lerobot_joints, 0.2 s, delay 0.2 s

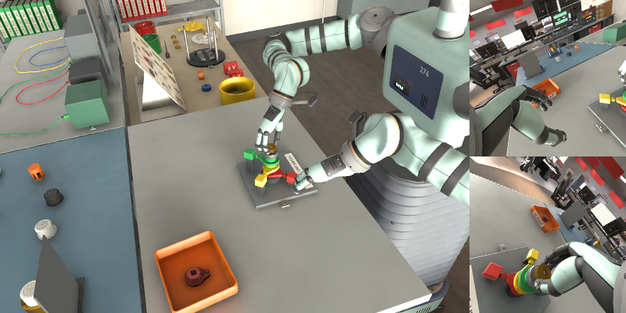R joints 72 45 -56 117 81 -97 85, 475 -42 126, -2 -1 -100, 90 44 -2, 24, tips 13 22 104, 20 59 105, 5 58 105. L joints 59 79 -41 131 86 -78 105, 463 185 190, 3 -39 -92, -100 -9 0, 48, tips 13 -8 105, 20 -70 106, 5 -70 106. Torso joints 252. Base. Camera 736 682 754, -16 -74 -65, -96 27 -7
{"right_j1.pos": 71.7, "right_j2.pos": 44.9, "right_j3.pos": -56.1, "right_j4.pos": 116.6, "right_j5.pos": 81.0, "right_j6.pos": -96.8, "right_j7.pos": 84.7, "right_grip.pos": 29, "right_thumb_x.pos": 12.6, "right_thumb_y.pos": 22.2, "right_thumb_z.pos": 104.3, "right_index_x.pos": 20.1, "right_index_y.pos": 58.6, "right_index_z.pos": 105.2, "right_middle_x.pos": 5.3, "right_middle_y.pos": 58.3, "right_middle_z.pos": 105.3, "left_j1.pos": 59.1, "left_j2.pos": 78.8, "left_j3.pos": -40.7, "left_j4.pos": 131.0, "left_j5.pos": 86.3, "left_j6.pos": -78.2, "left_j7.pos": 105.0, "left_grip.pos": 60, "left_thumb_x.pos": 12.8, "left_thumb_y.pos": -8.5, "left_thumb_z.pos": 104.7, "left_index_x.pos": 20.3, "left_index_y.pos": -69.5, "left_index_z.pos": 105.8, "left_middle_x.pos": 4.9, "left_middle_y.pos": -69.6, "left_middle_z.pos": 105.6, "t1.pos": 251.7, "forward.pos": 0.0, "left.pos": 0.0, "turn_left.pos": 0.0}

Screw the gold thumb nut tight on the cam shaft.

{"right_j1.pos": 88.9, "right_j2.pos": 36.6, "right_j3.pos": -73.6, "right_j4.pos": 110.7, "right_j5.pos": 100.5, "right_j6.pos": -129.2, "right_j7.pos": 157.2, "right_grip.pos": 12, "right_thumb_x.pos": 12.8, "right_thumb_y.pos": 22.7, "right_thumb_z.pos": 104.1, "right_index_x.pos": 19.5, "right_index_y.pos": 57.8, "right_index_z.pos": 104.9, "right_middle_x.pos": 4.9, "right_middle_y.pos": 57.0, "right_middle_z.pos": 105.1, "left_j1.pos": 59.1, "left_j2.pos": 78.7, "left_j3.pos": -40.8, "left_j4.pos": 131.0, "left_j5.pos": 86.1, "left_j6.pos": -78.3, "left_j7.pos": 105.1, "left_grip.pos": 60, "left_thumb_x.pos": 12.8, "left_thumb_y.pos": -8.7, "left_thumb_z.pos": 104.7, "left_index_x.pos": 20.3, "left_index_y.pos": -69.7, "left_index_z.pos": 105.8, "left_middle_x.pos": 4.9, "left_middle_y.pos": -69.0, "left_middle_z.pos": 105.6, "t1.pos": 252.1, "forward.pos": -0.1, "left.pos": -0.2, "turn_left.pos": 0.0}
